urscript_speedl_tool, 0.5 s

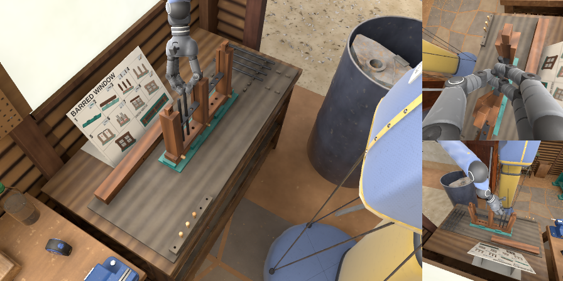R -86 895 817, 6 84 -54, -92 25 29, 0, tips 0 -10 176, 15 12 178, -15 0 174. Base. Camera 1239, 0 83 56, 100 0 0

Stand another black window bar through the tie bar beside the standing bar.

speedl(in_tool([-0.005, 0.002, 0.011, 0.01, -0.01, -0.02]), a=5)
rq_move(255)
set_thumb([0.000, -0.003, 0.002])
set_index([0.000, -0.002, 0.000])
set_middle([0.000, 0.000, 0.000])
set_base([0.000, 0.000, 0.000])
